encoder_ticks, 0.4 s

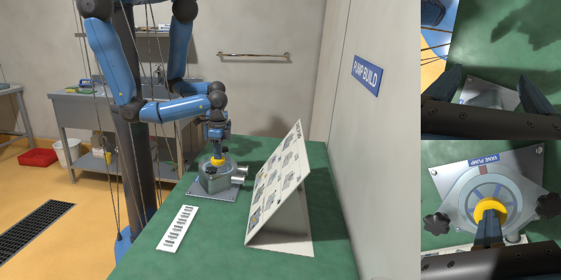R joints -36 7 96 0 -103 13, 400 14 119, 0 0 -100, -38 92 0, 0. L joints -10 -25 125 0 -100 -46, 274 179 114, 0 0 -100, 83 56 0, 94. Torso joints 819. Base. Camera 995 -783 596, -57 72 -38, 79 62 -2
1642,2123,3142,2046,879,2199,0,1931,1763,3468,2048,914,1528,94,819,0,0,2048

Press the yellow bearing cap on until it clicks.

1664,2093,3215,2050,839,2178,40,1927,1761,3473,2047,912,1532,94,818,0,0,2048
